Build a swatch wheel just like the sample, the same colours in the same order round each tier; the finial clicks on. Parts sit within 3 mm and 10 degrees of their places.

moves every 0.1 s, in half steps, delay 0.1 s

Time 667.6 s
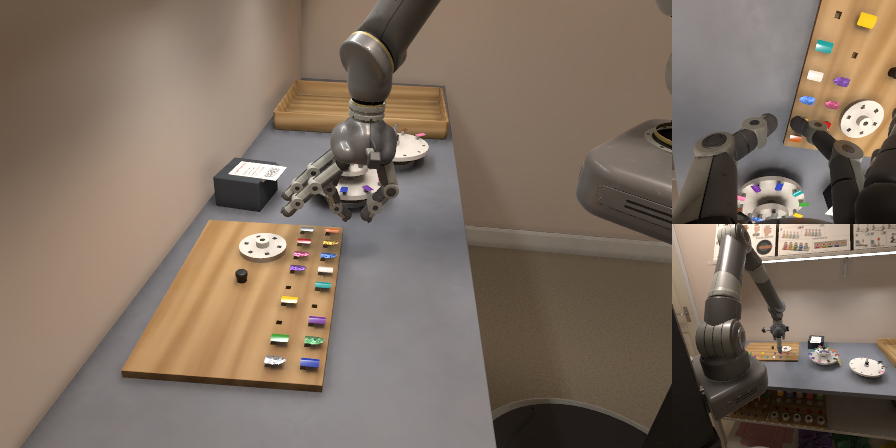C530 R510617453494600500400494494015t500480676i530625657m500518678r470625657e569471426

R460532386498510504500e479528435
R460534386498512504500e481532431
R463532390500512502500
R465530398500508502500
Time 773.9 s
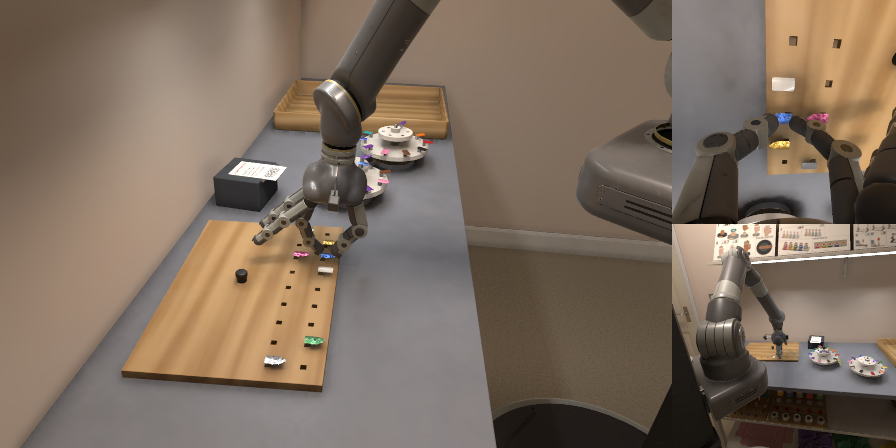C530 R500634459491600501401491508010t500482676i530625657m500516678r470625657e556487425

Rt500499500m500495500
Rt500499500m500495500
Rt500503499i500499501m500497498
Rt500506498i500495504m500493497r500496504
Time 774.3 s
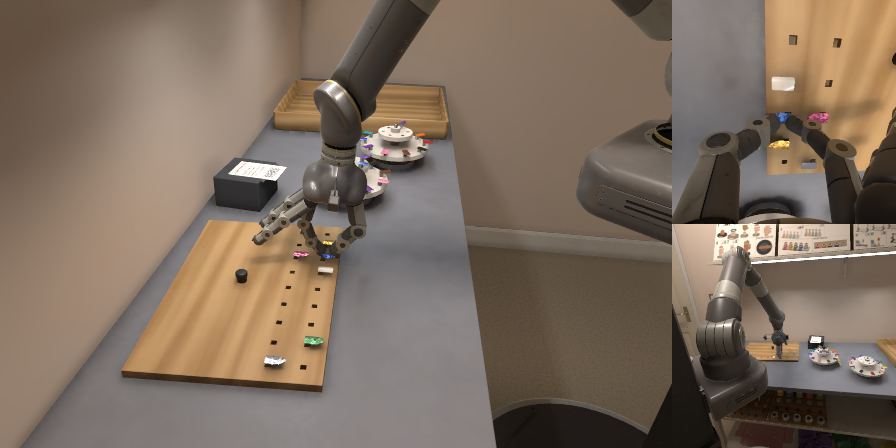C530 R500634459491600501401491508006t500483676i530625657m500511679r470625657e556487425

Rt500507498i500493506r500493506
R500500500i500493506m500493497r500493506
R500496500i500492506r500492506
R500488500i500492506r500492506
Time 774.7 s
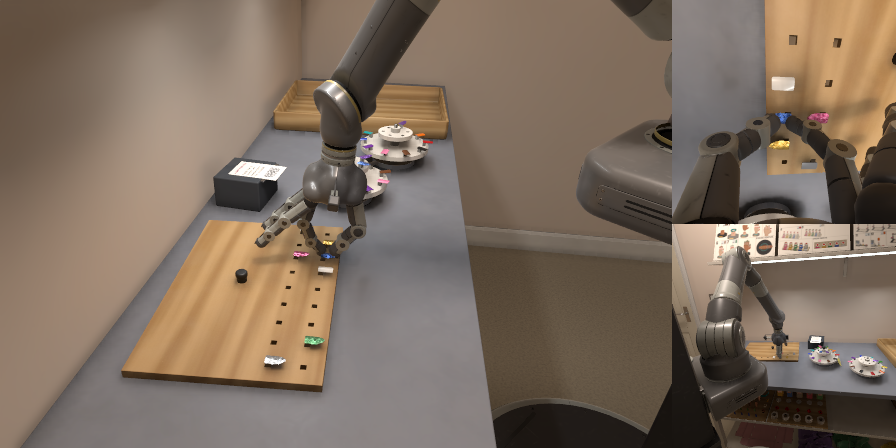C530 R500634459491600501401491508005t500484676i530618663m500512679r470618663e556487425

R502470502i500492506r500492506
R505452512i500492505r500492505
R516440539500500498500
R527436569e527464523
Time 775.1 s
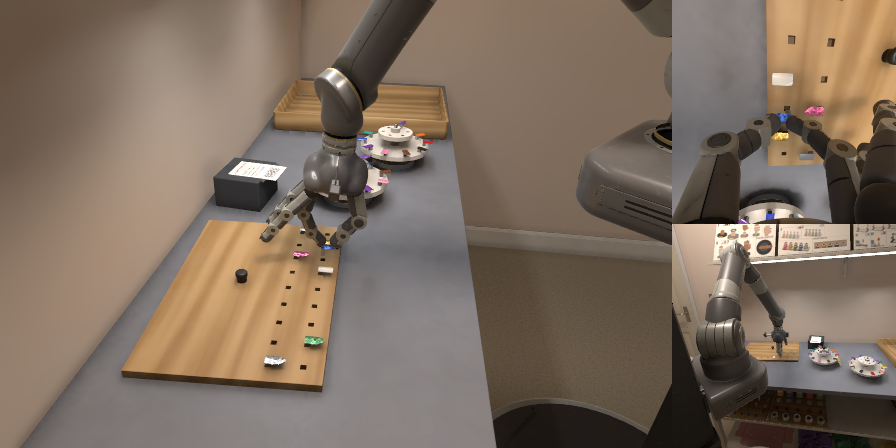C530 R500628460491600501401491508005t500484676i530609669m500513679r470610669e559483425

R539446594500500496500i500496502r500496502e522472537
R543462608i500495503r500495503e517482553
R543472612500500496500e513492559
R545476612500500496500i500496502r500496502e511496558
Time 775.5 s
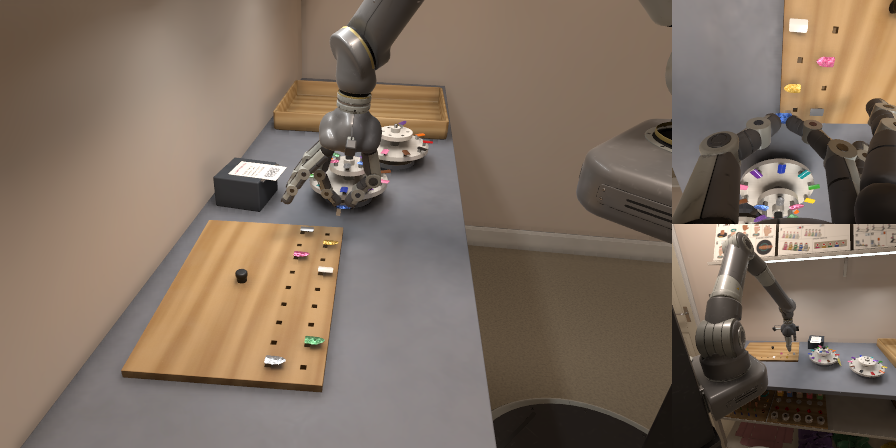C530 R508616479493600501401493508005t500484676i530603672m500513679r470604672e564476433

R545476612500500496500e509500558
R546476614500500496500e509504558
R545478612500500496500
R545478612500500496500
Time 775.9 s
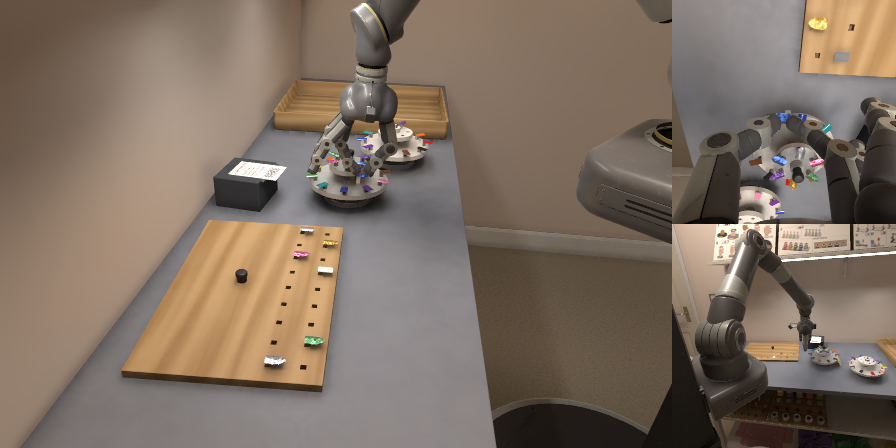C530 R519610507496600500400496507005t500484676i530599674m500513679r470600674e567476450

R545476612500502496500
R545478612502502496500
R546482614502500496500e505522560
R546484614e505530564
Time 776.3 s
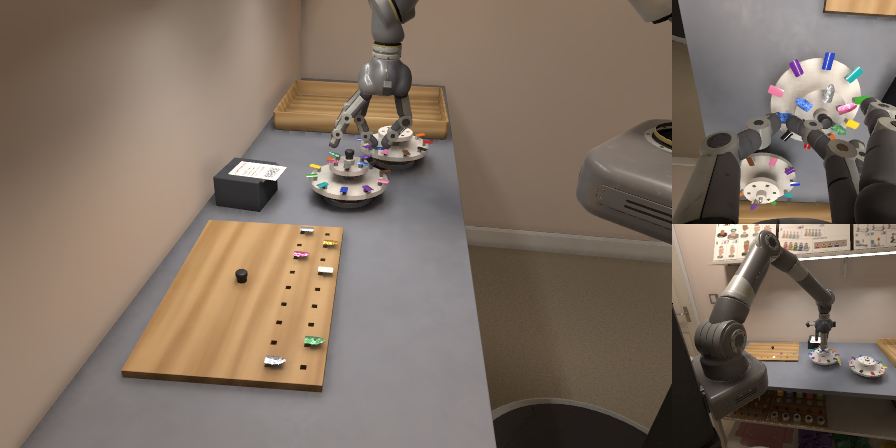C530 R528606529499600500400499508005t500484676i530599674m500513679r470600674e569478460

R546492614500500498500e507536568
R548498614500500496500
R546504614
R545508612502500498500
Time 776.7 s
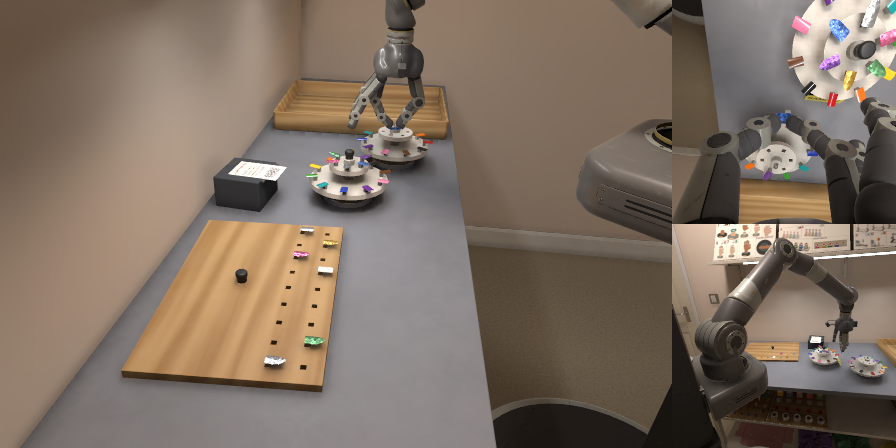C530 R540604558502600499400502507005t500484676i530599674m500513679r470600674e572489480

R545512610502500496500
R541514604
R532514583
R523508555502500500500
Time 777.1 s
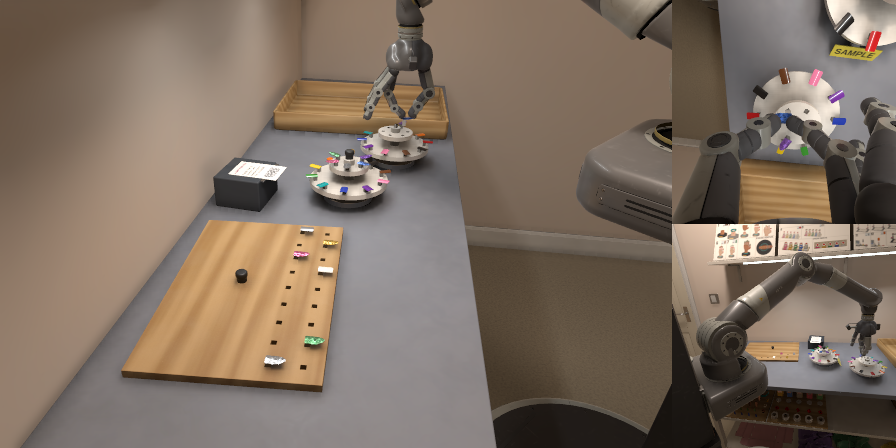C530 R550606582504600499400504507005t500484676i530599674m500513679r470600674e577503496

R511502525
hold
hold
hold
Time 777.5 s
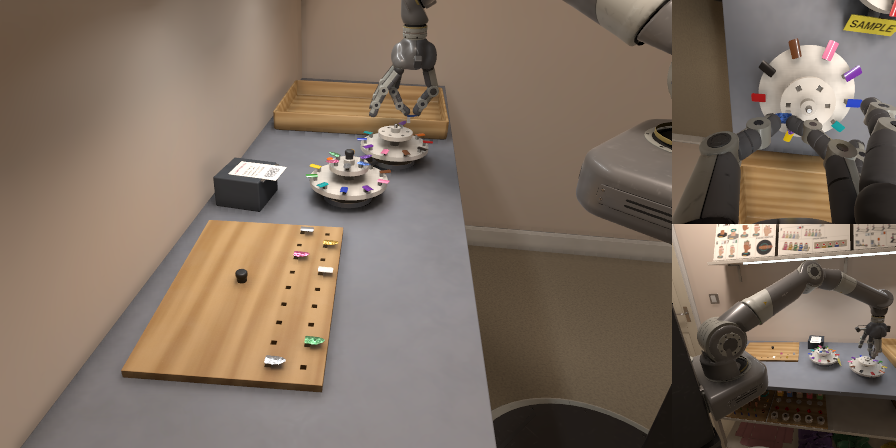C530 R552607587504600500400504507005t500484676i530599674m500513679r470600674e578506498

R500514498500494500500
R500528498500488500500e492514502
R500528500
R500518500
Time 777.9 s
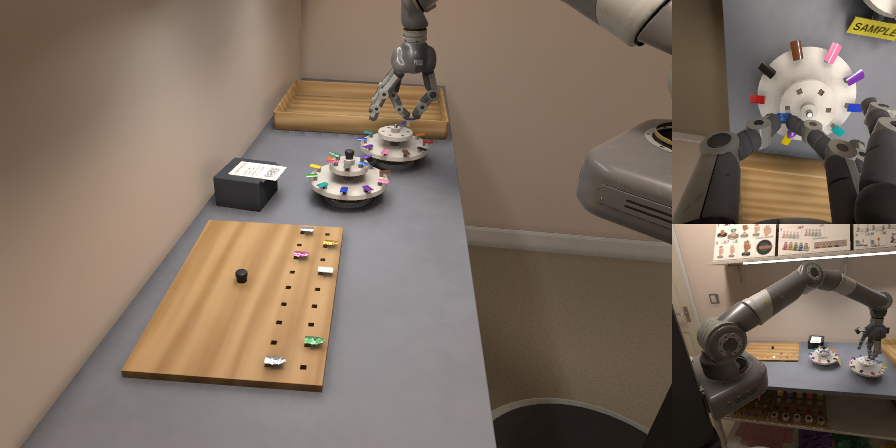C530 R552611587505600500400505502005t500484676i530599674m500513679r470600674e577508499

R500512500
R500512500
R500512500
R500510500
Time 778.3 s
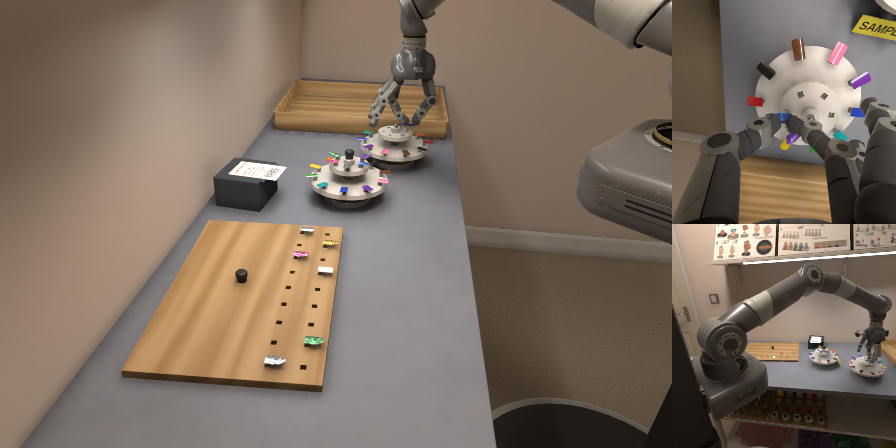C530 R552614587504600500400504502005t500484676i530599674m500512678r470600674e577509499

R500506500
hold
hold
hold
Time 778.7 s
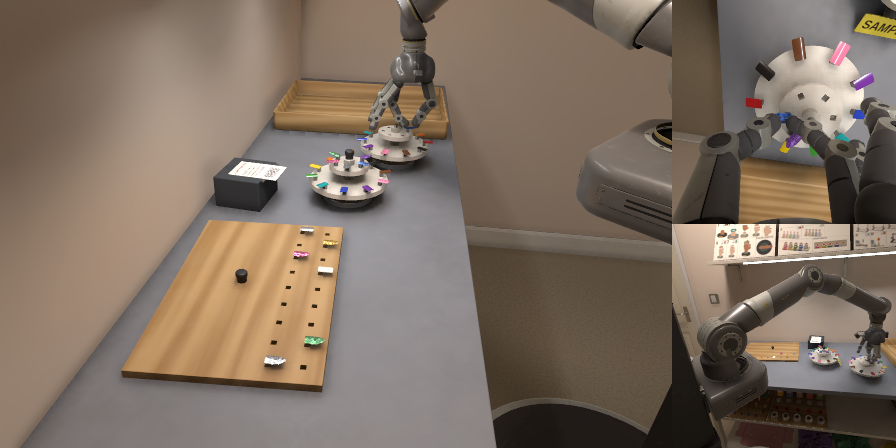C530 R552615587504600500400504502005t500484676i530599674m500512678r470600674e577509499

hold
R500500502500492500500
R500500506500482500500
R498500510500470500500
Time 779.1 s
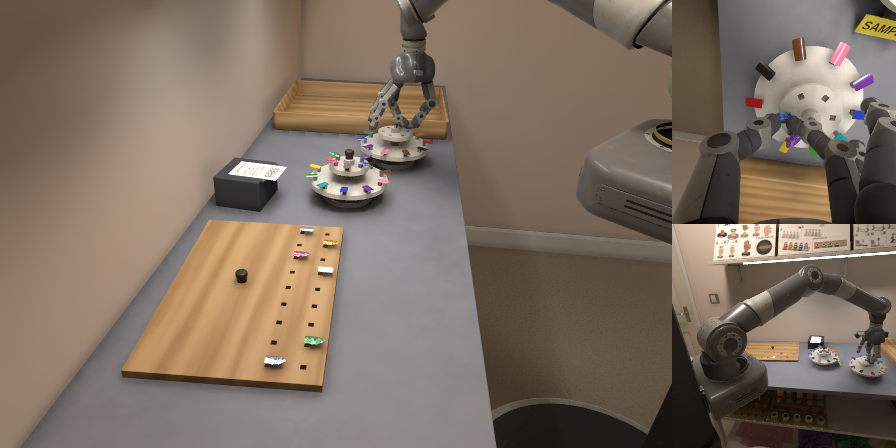C530 R552615587504600500400504500005t500484676i530599674m500512678r470600674e577509499

R499500514500458500500
R497500516500448500500
R493500518500440500500
R491500518500436500500
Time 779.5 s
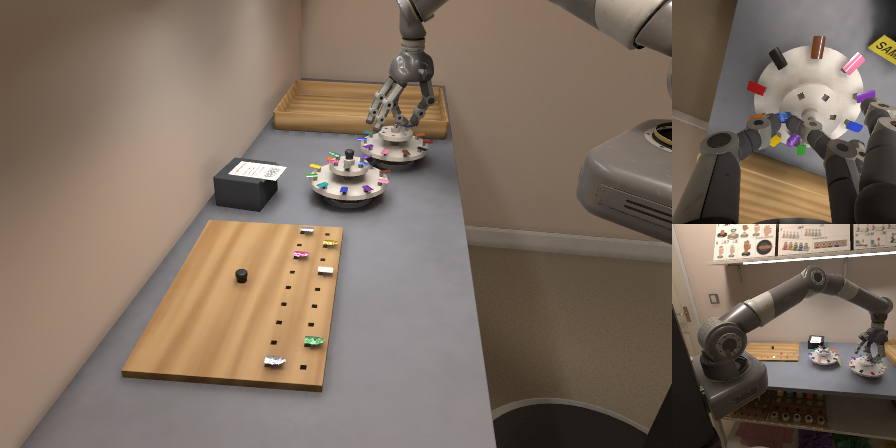C530 R551615590504600502407505463005t500484676i530599674m500512678r470600674e580511503

R489500517500438500500
R489500515500444500500
R488500511500454500500
R492500506500468500500
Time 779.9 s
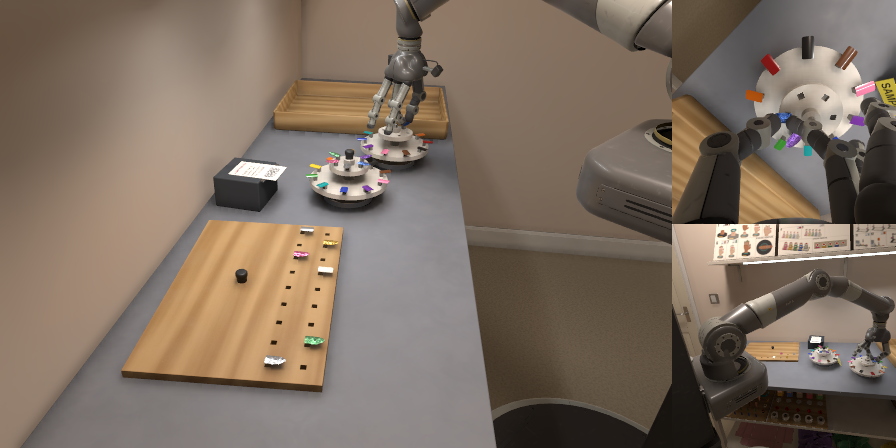C530 R549615594503600503433505426005t500484676i530599674m500512678r470600674e583514506

R496500504500480500500t500505498i500501499
R498500502500490500500t500503498i500507496m500495497r500507496
Rt500499499i500516490m500501499r500516490
Rt500496500i500516490m500505500r500520487
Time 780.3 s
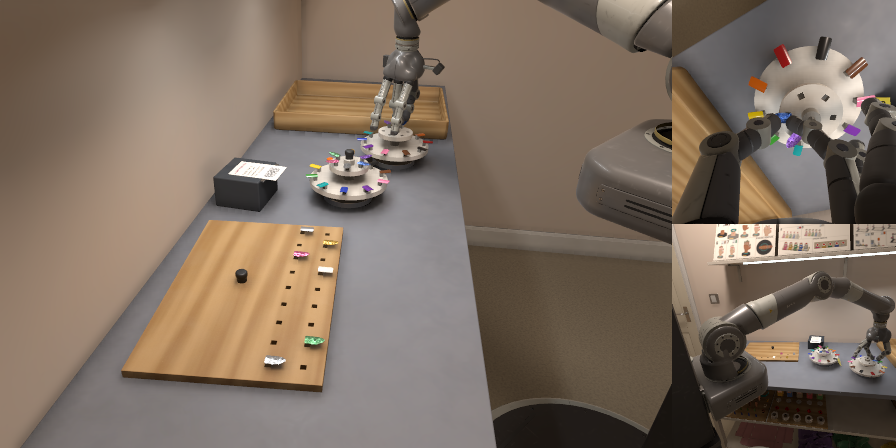C530 R548615595503600503444505417005t500484676i530603672m500513678r470603672e583515507

Rt500495500i500516489m500506500r500518487
Ri500511491r500511491
Rt500498500i500508493m500502500
Ri500504496
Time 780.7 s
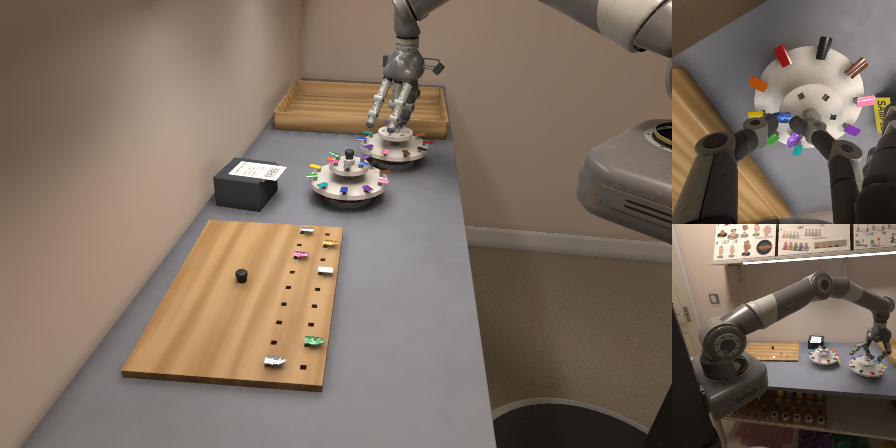C530 R548615595503600503444505417014t500480676i530620661m500518678r470623659e583515507

hold
hold
R498478496
R495456486500502500500
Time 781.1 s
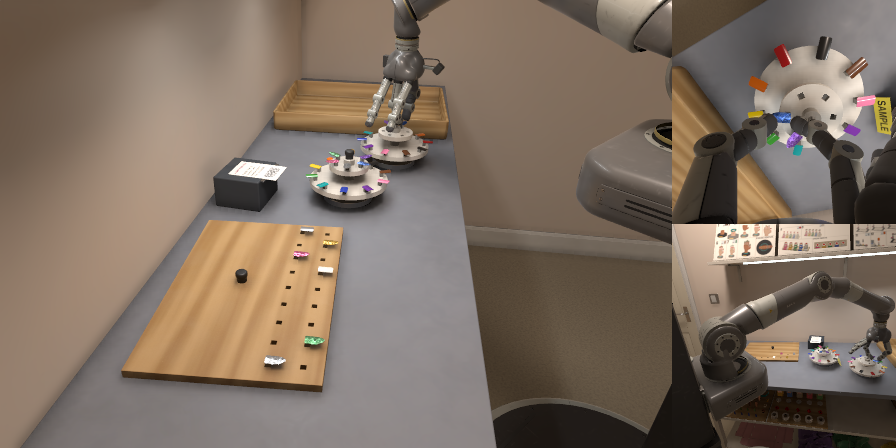C530 R548614595503600503444505418016t500480676i530624657m500518678r470625657e583514506

R486448457500506502500e484438463
R476458425498510502500
R465480398498514500500
R462500384498518500500
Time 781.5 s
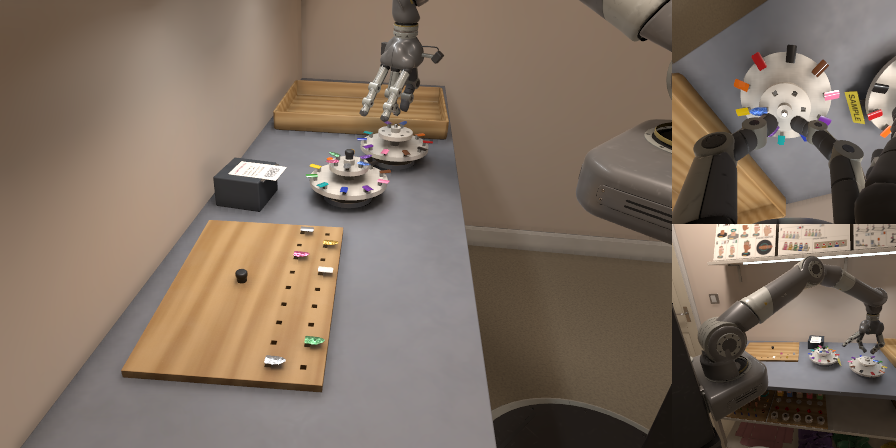C530 R543605579502600503438503422016t500480676i530624657m500518678r470625657e579498495

R462510378498518500500
R462512380498518500500
R460516380496518500500e475460431
R460516380496516500500e475468431
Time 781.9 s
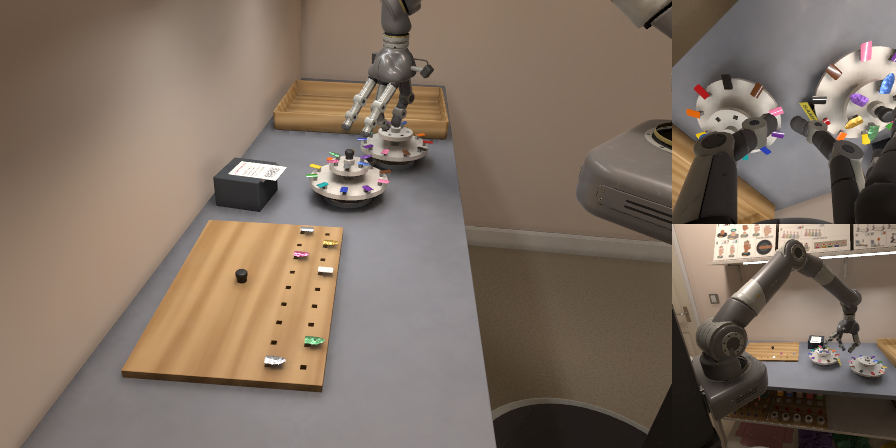C530 R535607556501600502428503431016t500480676i530624657m500518678r470625657e576487483

R462516380496516502500e479470433
R462516378498518502500e483474433
R462514380498518500500e485476435
R462514380498518500500e485482435
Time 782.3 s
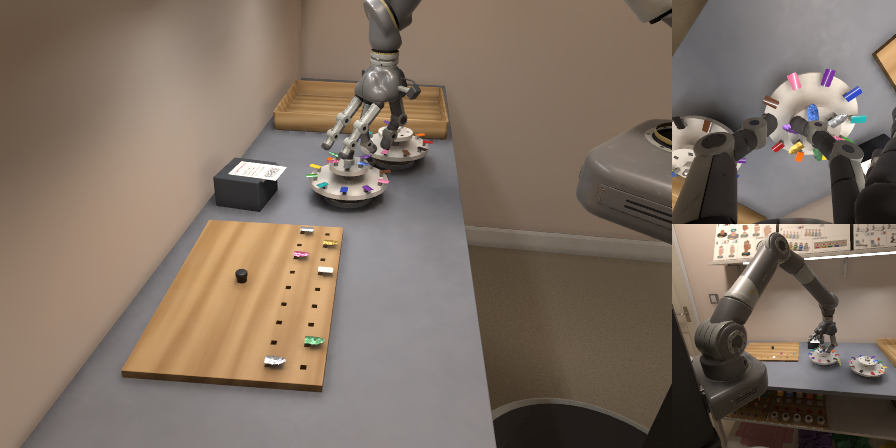C530 R525612525500600501418501442016t500480676i530624657m500518678r470625657e570479463

R460516380498516502500e485484435
R462516378498516502500e485488435
R462514380496518502500e487492435
R460516380498518502500e487496435
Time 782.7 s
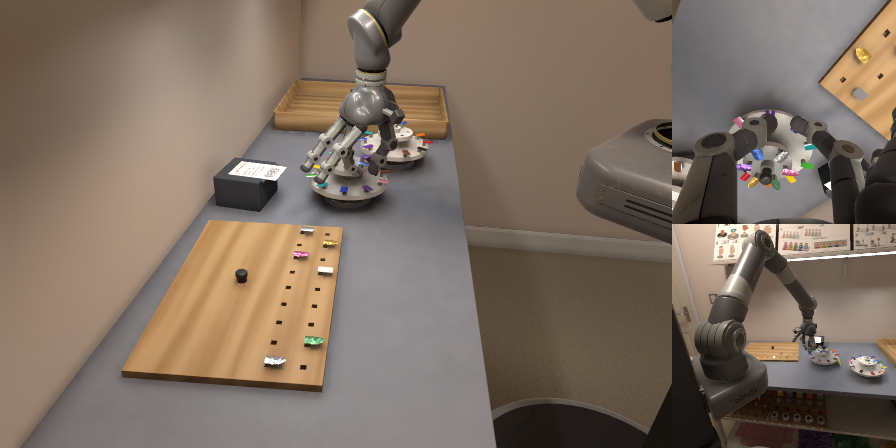C530 R518615501499600500412499453016t500480676i530624657m500518678r470625657e567477452

R460516380498516502500e487498435
R462514380498516502500
R462514380498518502500
R462516380498518502500
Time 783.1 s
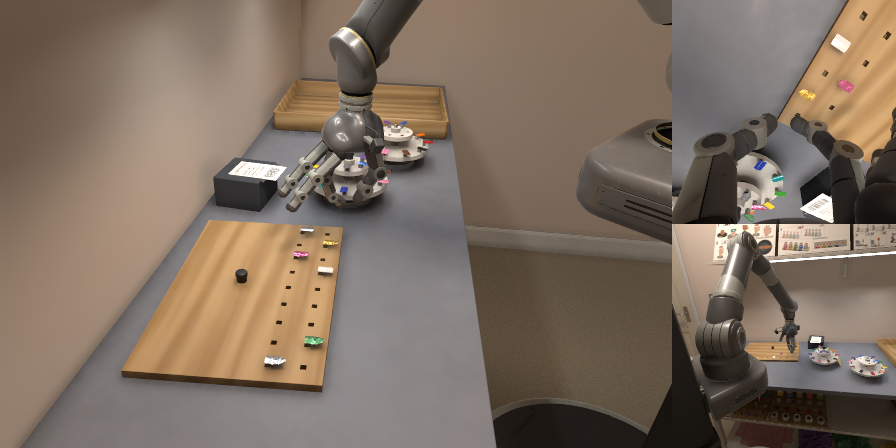C530 R509618474497600499406497465016t500480676i530624657m500518678r470625657e564476436

R462516380498516502500
R462516380498516502500e492514422
R462516380500516502500
R462516378500518504500
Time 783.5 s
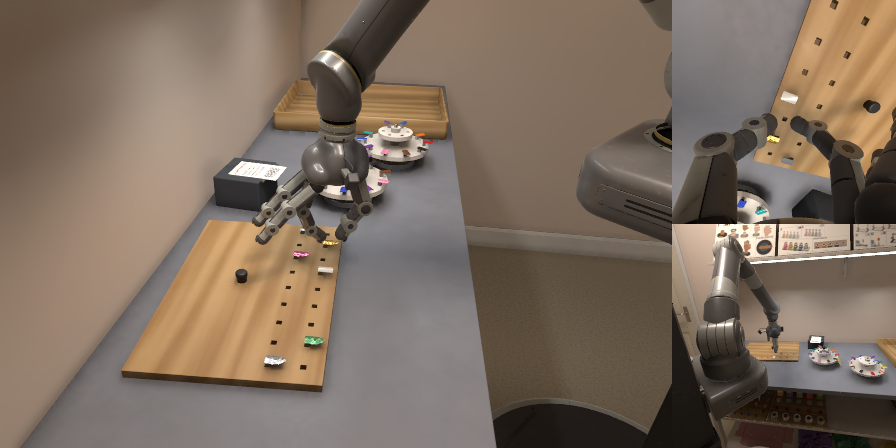C530 R500622447496600499402496478016t500480676i530624657m500518678r470625657e562479420

R462514380498518504500
R462514380498516502500
R462516380500516502500
R462516380500516504500e504538420
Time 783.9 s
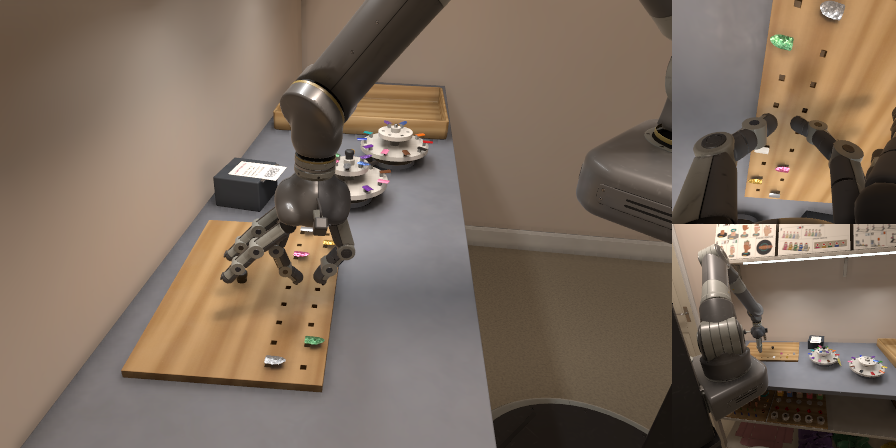C530 R490626417494600500400494494016t500480676i530624657m500518678r470625657e562486399

R462514382498516504500e506542422
R465514390498516504500e507542434
R474512415500512502500
R483506443500508502500
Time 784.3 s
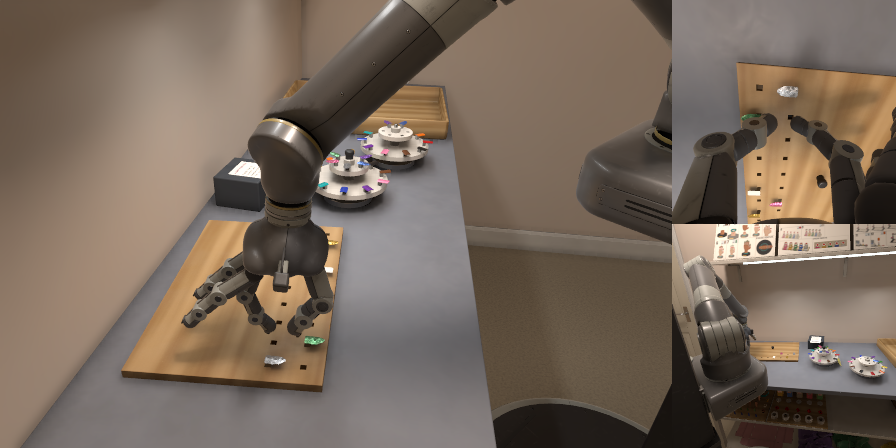C530 R483629393493600501400493506016t500480676i530624657m500518678r470625657e563496383

R491502472
hold
hold
hold
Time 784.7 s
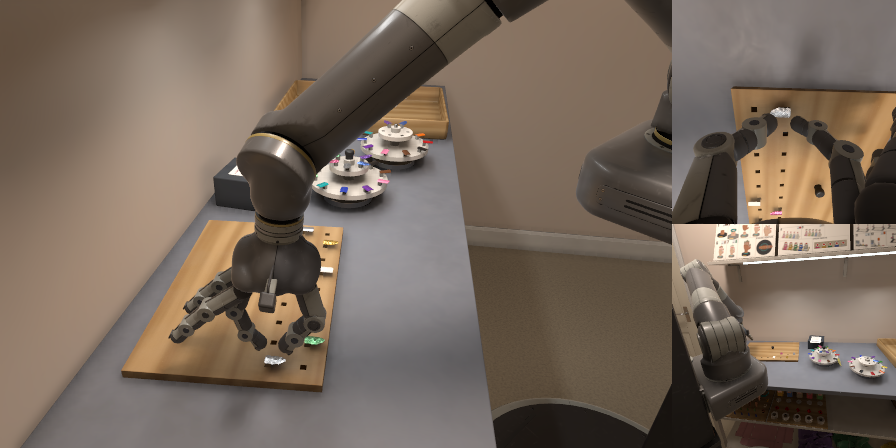C530 R482629389492600501401492507016t500480676i530624657m500518678r470625657e563497381

R500510500
R500522502
R500522502
R500516502t500504500m500496500
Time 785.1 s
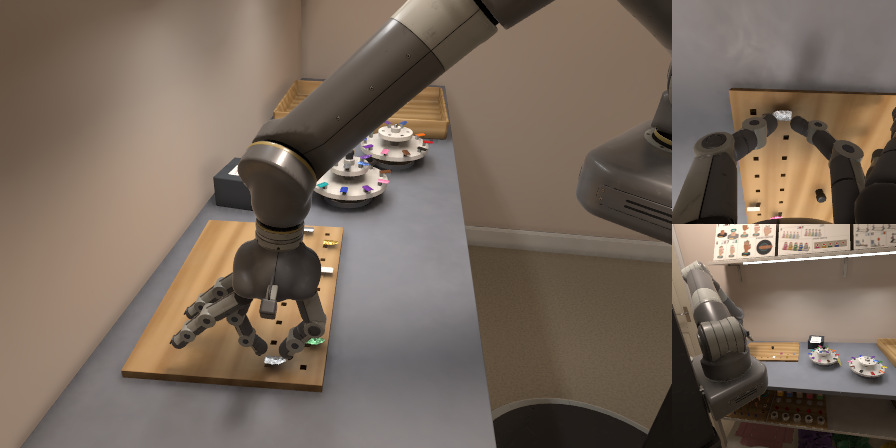C530 R482633389492600501401492507016t500480676i530624657m500518678r470625657e562499382

R500510500t500505500m500495500
R500506500m500495500
Rt500505500m500495500
Rt500502500m500495500
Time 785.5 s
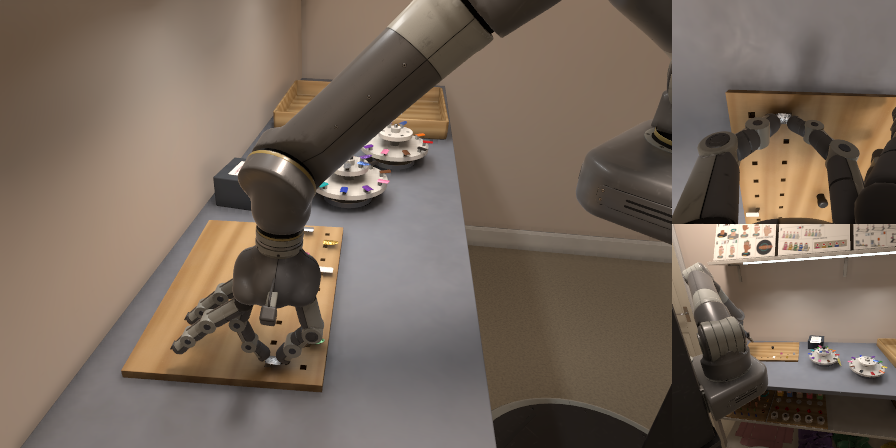C530 R482634389492600501401492507007t500483676i530624657m500514678r470625657e561500382

Rt500499500m500495500
Rt500502499i500499501m500496498r500499501
Rt500505498i500497503m500492496r500494505
Rt500506498i500494505m500493496r500493506
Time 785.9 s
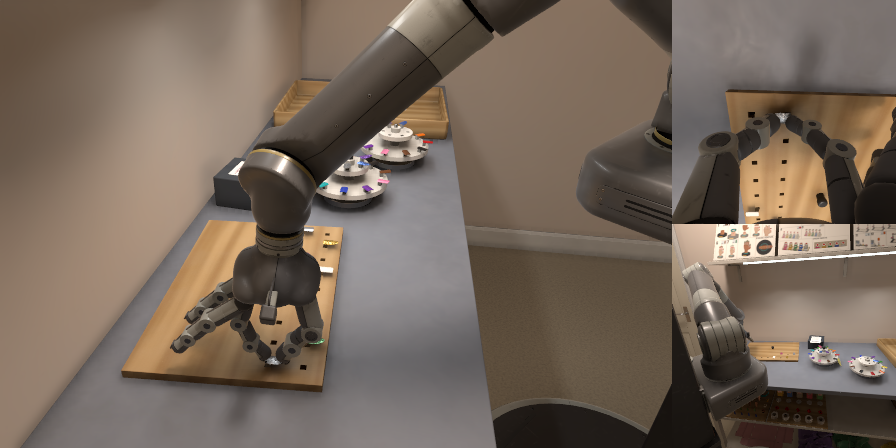C530 R482634389491600501401491507006t500483676i530624657m500512678r470623658e561500382

Ri500492506r500492506
R502496500i500492506r500492506
R500488500i500492506r500492506
R502470504i500493505r500492505
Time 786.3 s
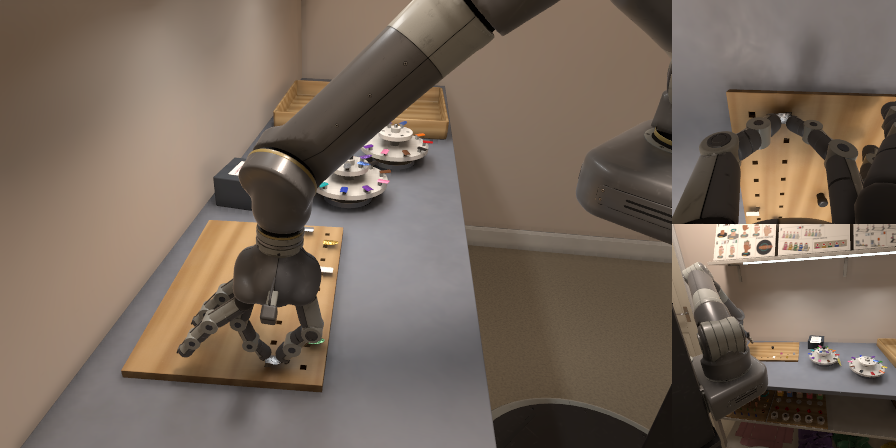C530 R482633389492600501401492507006t500484676i530614665m500513678r470613666e562499382

R505452514i500492505r500492505
R514442543i500492505r500492505
R526444575500500498500i500494504r500493504
R535458598i500495503r500494503e512450545
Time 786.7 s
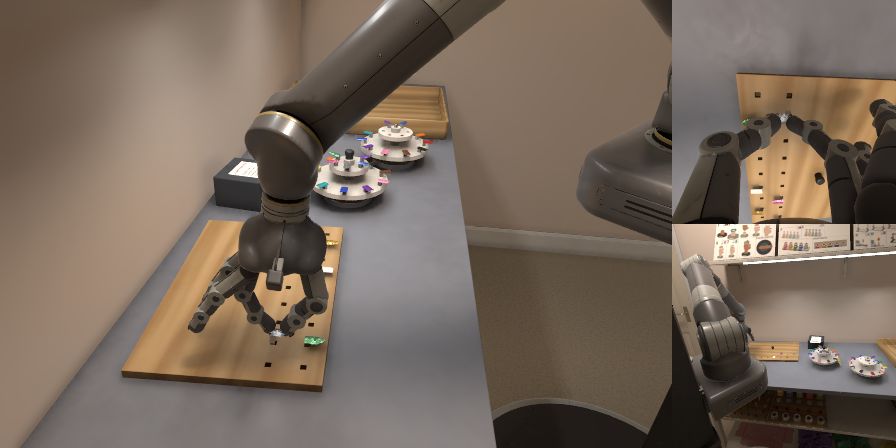C530 R484623396491600501401491507006t500484676i530606670m500513678r470605671e565492385

R539472610500500496500i500495503r500496502e506458550
R542484614e501464556
R540488618500500496500e499470560
R542488618
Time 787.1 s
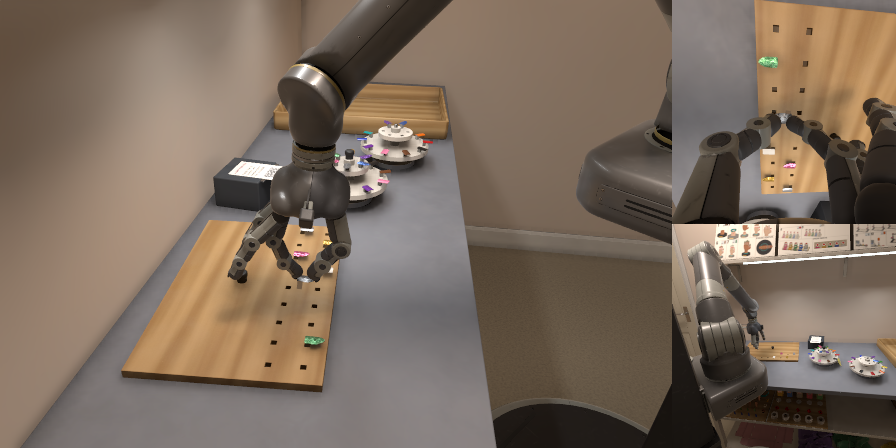C530 R494617424493600500400493507005t500484676i530601673m500513678r470600673e566480400

R542488616
R542488616500500496500
R540490616
R540490616e499488554
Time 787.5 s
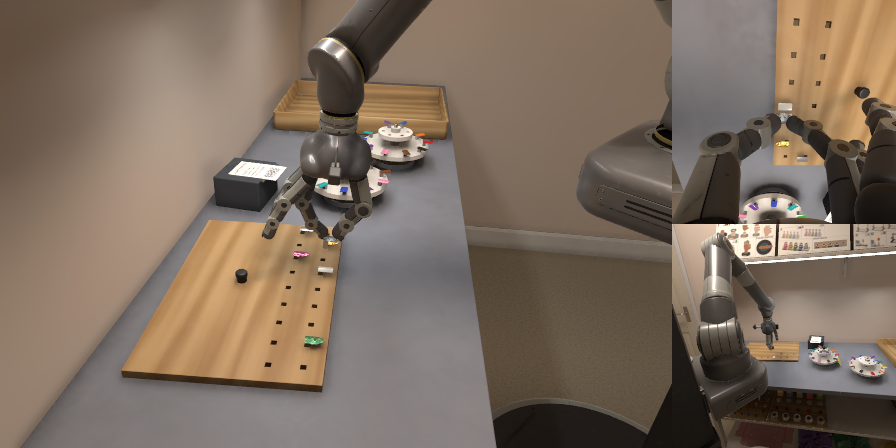C530 R503615450495600500400495507005t500484676i530601673m500513678r470600674e566475415

R542488616502502498500e499492552
R542488616502502496500e499494558
R542488616e499498562
R540488616500500498500e501500562
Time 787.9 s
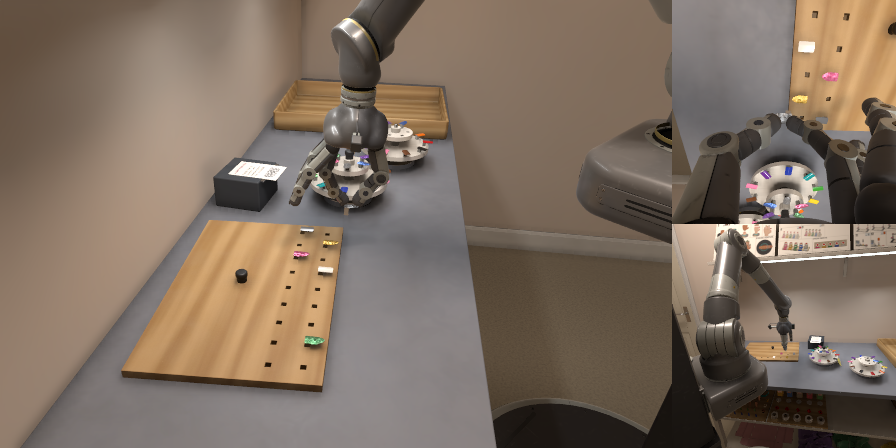C530 R512612476497600500400497508005t500484676i530600673m500513678r470600674e566474428

R542488616502500498500
R542488616502500496500
R542490616
R540490616500500498500
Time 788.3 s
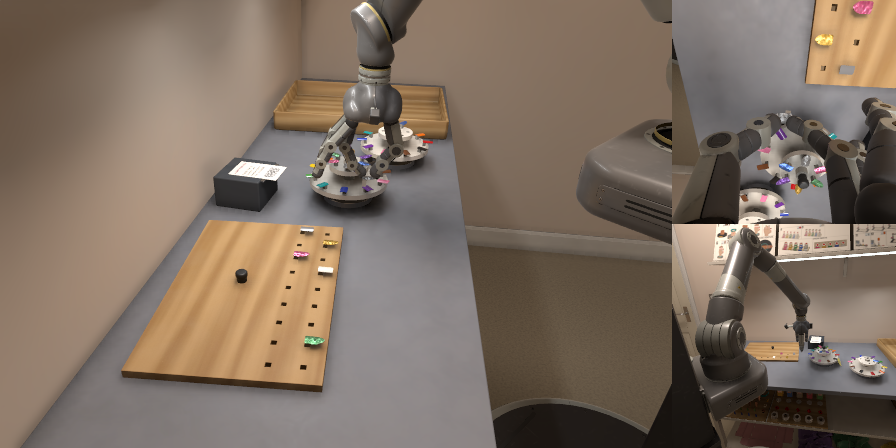C530 R522610502499600500400499507005t500484676i530600673m500513678r470600674e567475443

R542490616e499518562
R542490616502500498500
R542492616502500498500
R542496616500502498500
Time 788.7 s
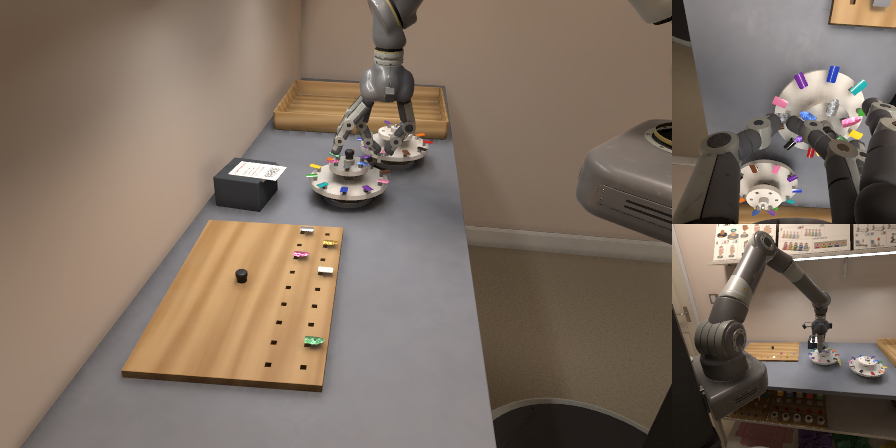C530 R530608525500600500400500507005t500484676i530600673m500513678r470600674e567478454

R542498616500502498500
R540498616502500498500e503540572
R542498616502500498500e505546572
R542500616500500498500e512550576
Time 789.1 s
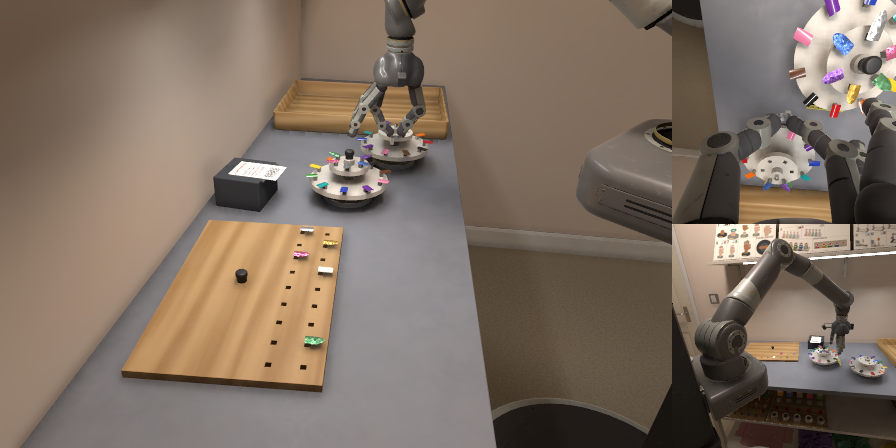C530 R539607551502600500400502508005t500484676i530600673m500513678r470600674e568485470

R542500616e518554579
R540500614502500498500
R537500606
R530500583
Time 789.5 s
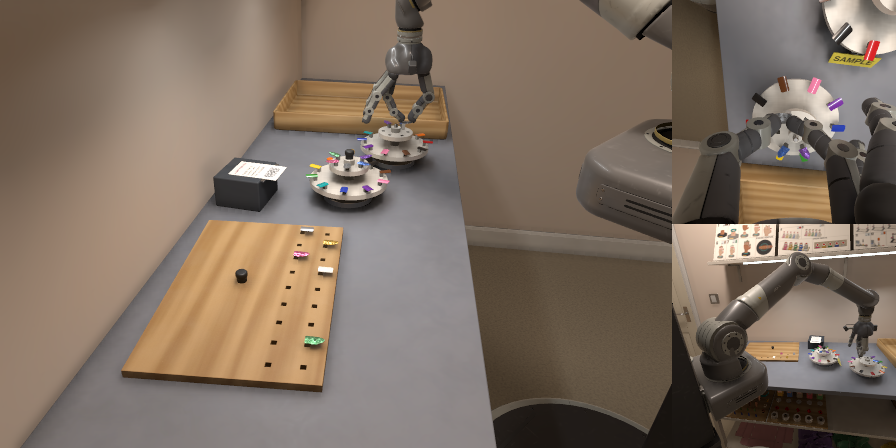C530 R548607576504600499400504508005t500484676i530600673m500513678r470600674e572498488

R523500557502500500500
R509498528
hold
hold
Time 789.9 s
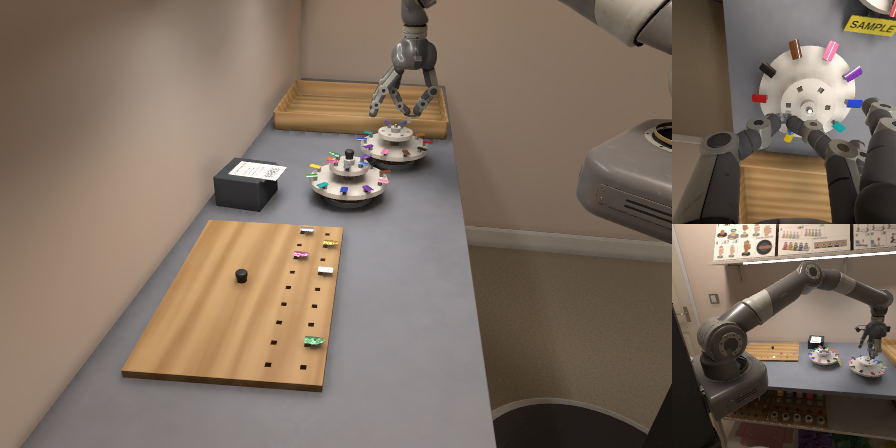C530 R552607587505600500400505508005t500484676i530600673m500513678r470600674e577507498

R500500500
R500502500
R500514498
R502526496500498500500
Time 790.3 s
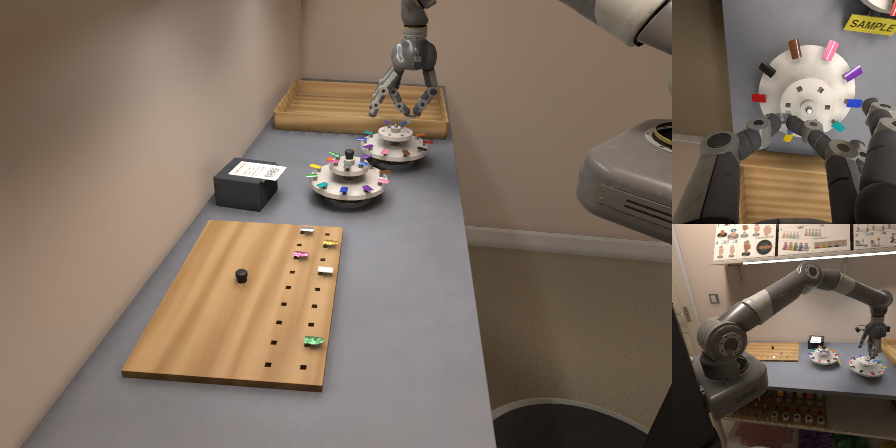C530 R552608587505600500400505508005t500484676i530600673m500513678r470600674e576506498

R502526498
R500520500
R500514500
R500512500
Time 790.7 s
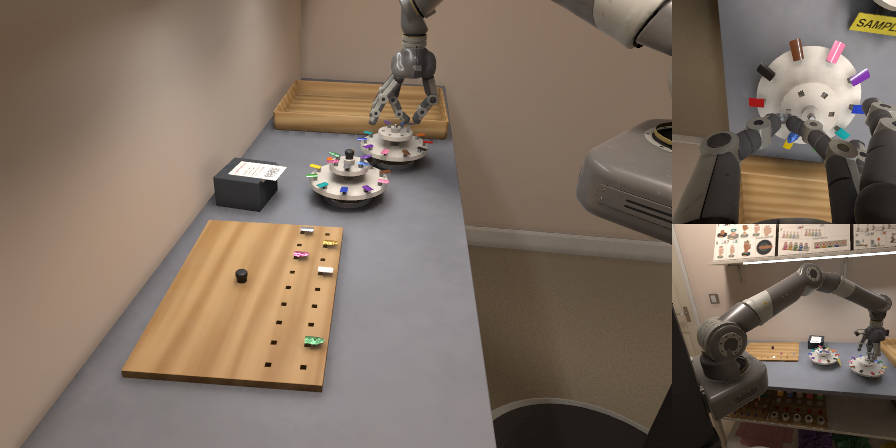C530 R552613587505600500400505507005t500484676i530600673m500513678r470600674e576509498

R500510500
R500510500
R500506500
hold
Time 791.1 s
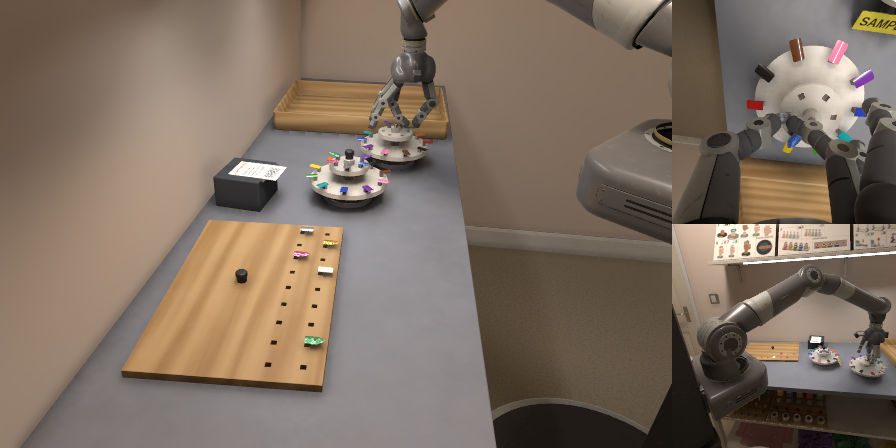C530 R552615587505600500400505507005t500484676i530600673m500513678r470600674e576510499

hold
R500500502500492500500
R500500506500482500500
R501500512500470500500
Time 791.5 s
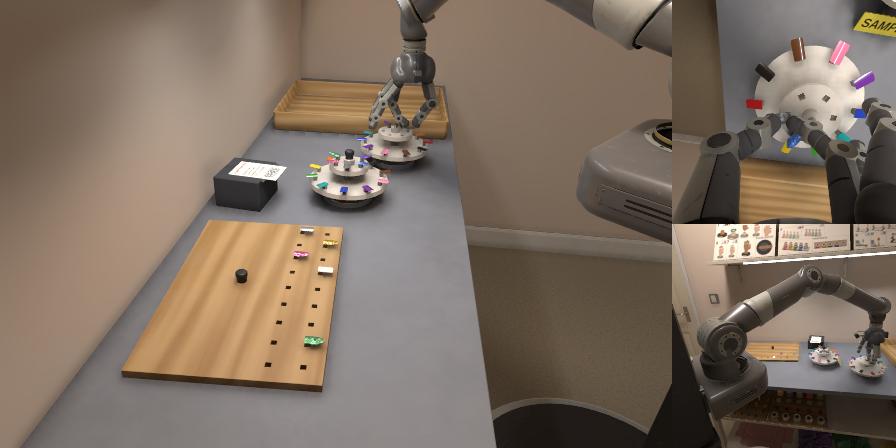C530 R552615587505600500400505500005t500484676i530600673m500513678r470600674e576510499

R499500514500456500500
R495500516498444500500
R493500520500436500500e511514515
R491500520500434500500
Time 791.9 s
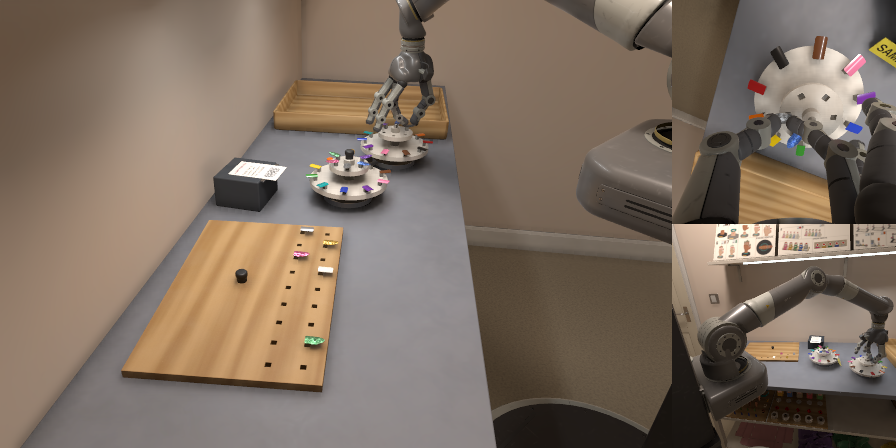C530 R551615591504600502409505460005t500484676i530600673m500513678r470600674e579512503

R489500517500436500500
R489500515500442500500
R489500513500450500500
R490500508502464502500
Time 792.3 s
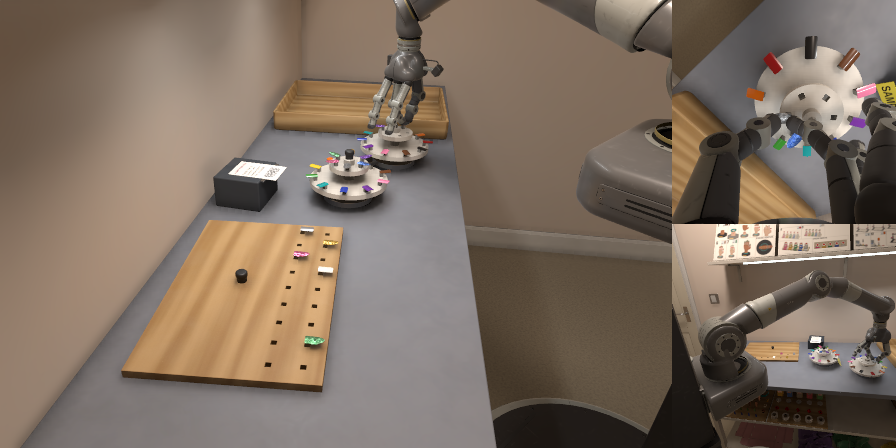C530 R549615594503600503436504424005t500484676i530600673m500513678r470600674e582515506

R494500504500478502500
R498498502500490500500t500503499i500506497m500495498r500506497
Rt500499499i500515491m500501499r500515491
Rt500496500i500516490m500505500r500516490
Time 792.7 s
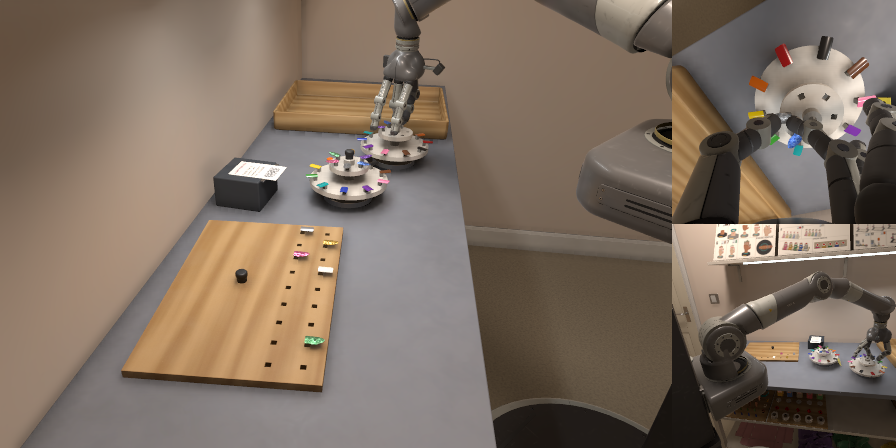C530 R548615595503600504444504417006t500484676i530607670m500513678r470606671e583515506

Rt500495500i500516489r500516489
Ri500512490r500513490
Rt500498500
Rr500503497
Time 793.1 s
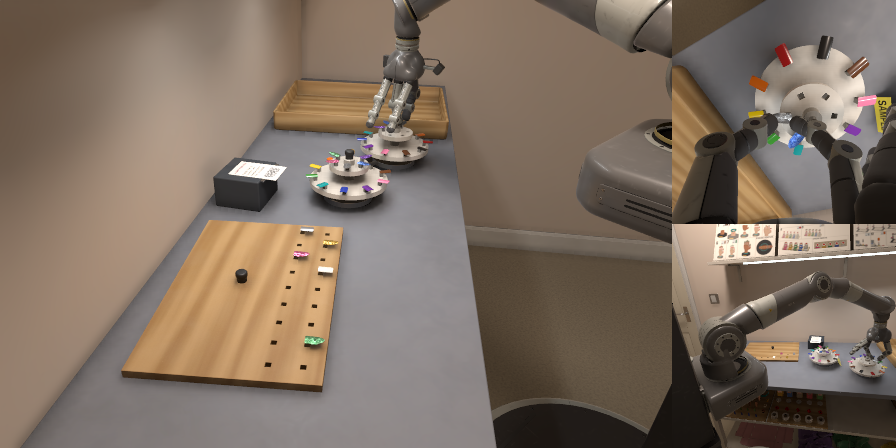C530 R548615595503600504444504417014t500480676i530622659m500517678r470623659e583515506

hold
hold
R498478496
R493458486500502500500
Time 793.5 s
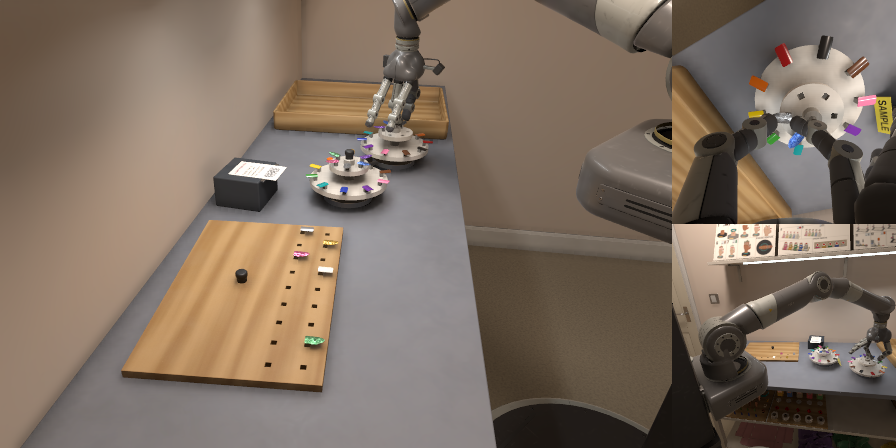C530 R548615595503600504444504417015t500480676i530625657m500518678r470624657e583515506

R480452457498510500500
R466462426498518500500
R455478404498520502500e465430434
R453492392498522502500
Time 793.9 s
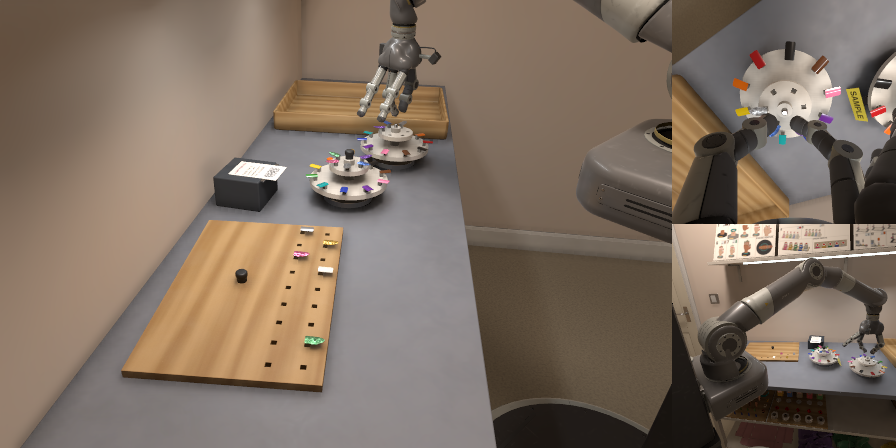C530 R542606583502600503436503423015t500480676i530625657m500518678r470624657e580504499

R453502390496524500500
R451504390496526500500
R451506390496524502500
R451506388496524502500
